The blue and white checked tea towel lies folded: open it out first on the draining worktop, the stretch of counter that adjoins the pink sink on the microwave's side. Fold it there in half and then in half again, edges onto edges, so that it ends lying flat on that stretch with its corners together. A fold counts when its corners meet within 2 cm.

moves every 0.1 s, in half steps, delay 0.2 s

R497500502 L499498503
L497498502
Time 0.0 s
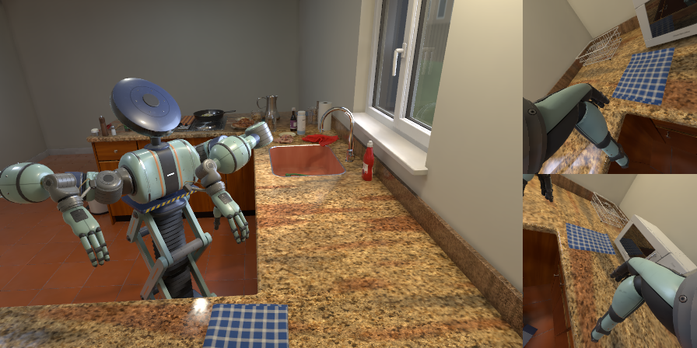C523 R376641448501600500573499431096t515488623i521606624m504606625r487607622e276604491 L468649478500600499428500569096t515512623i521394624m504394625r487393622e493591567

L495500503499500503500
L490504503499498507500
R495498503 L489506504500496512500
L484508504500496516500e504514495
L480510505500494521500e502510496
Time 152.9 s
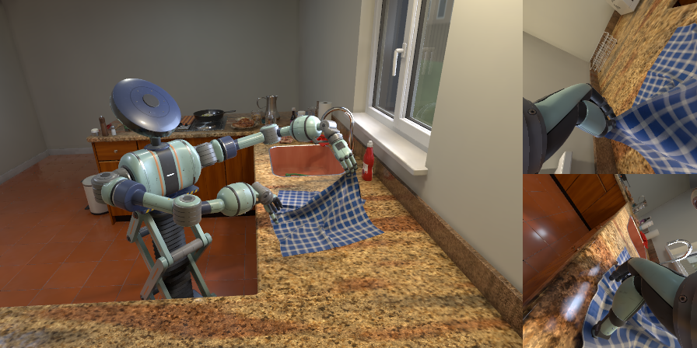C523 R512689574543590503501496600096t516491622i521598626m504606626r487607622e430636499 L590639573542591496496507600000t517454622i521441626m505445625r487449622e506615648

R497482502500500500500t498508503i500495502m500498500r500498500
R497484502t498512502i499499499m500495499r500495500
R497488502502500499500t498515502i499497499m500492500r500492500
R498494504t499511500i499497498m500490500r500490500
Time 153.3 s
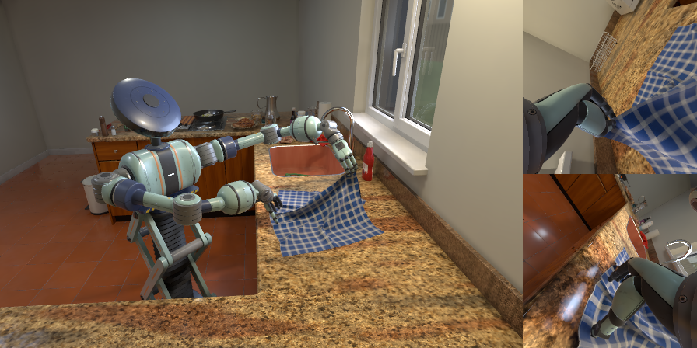C523 R512687574542591503501496600092t517492623i522593627m504606626r487607622e430635499 L590639573542591496496507600000t517454622i521441626m505445625r487449622e506615648

R498498504t500509499i499495498m500489500r500489500
R498498504t500508499i500493499m500489500r500489500
R498498504500500500500t500509500i500491500m500489500r500489500
Rt500504500i500490500m499489500r500489500
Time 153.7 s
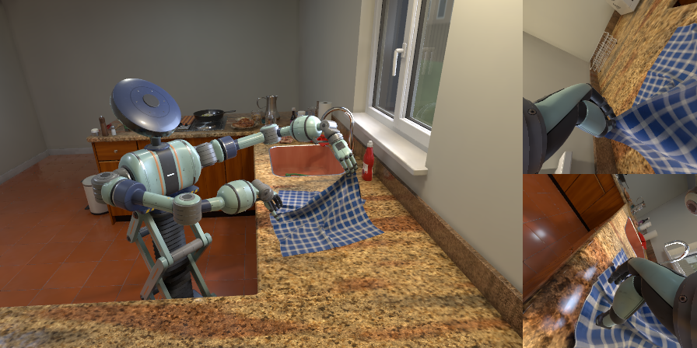C523 R512686575543590504501495600071t515507625i521590626m504597625r487597622e430635499 L590639573542591496496507600000t517454622i521441626m505445625r487449622e506615648

R496498505t500503500i500495500m499488500r500489500
Rt500502500i500495500m500495500r500495500
R498498504t500502500m500495500r500495500
Ri500498500m500499500r500497500
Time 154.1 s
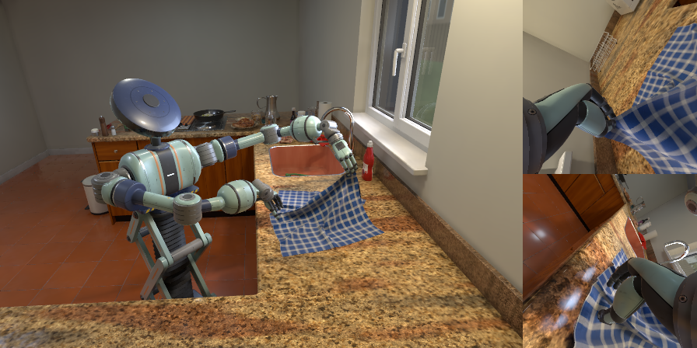C523 R512686575542591504501495600051t515515624i521579625m504583625r488583622e430635499 L590639573542591496496507600000t517454622i521441626m505445625r487449622e506615648

R498498504502500499500t501512498i500493499m500495499
Rt500501500i500499500m500498500
R498498504t500507499i500496499m500497499
R496498505500500500500t499495501i500503501m500500501
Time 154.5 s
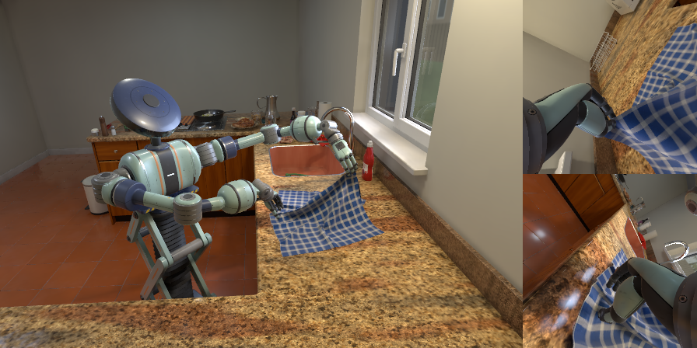C523 R513686575543590505501494600042t515519624i521575625m504577625r488577622e430635500 L590639573542591496496507600000t517454622i521441626m505445625r487449622e506615648

R496498505i500502500
hold
R498498504t500498500i500501500
hold
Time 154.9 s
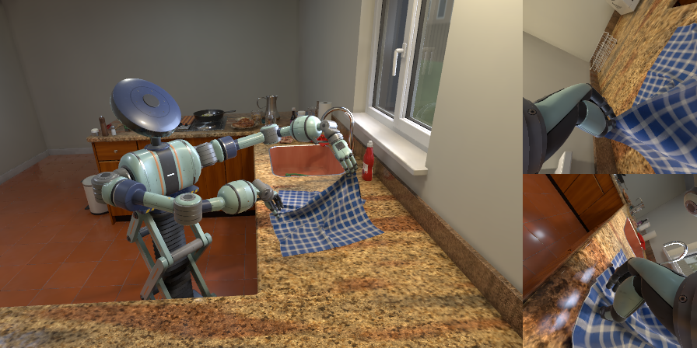C523 R513686576542590505501494600040t515520624i521574625m504575625r488576622e430635500 L590639573542591496496507600000t517454622i521441626m505445625r487449622e506615648

hold
R497504502
R497510502
R497512502500500500500
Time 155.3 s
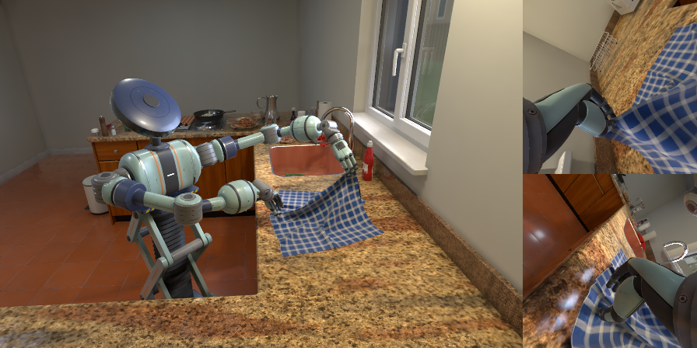C523 R513686576542590505501494600042t515518624i521575625m504575626r488576622e430635500 L590639573542591496496507600000t517454622i521441626m505445625r487449622e506615648

R497510502
R497508502
R497508502
hold
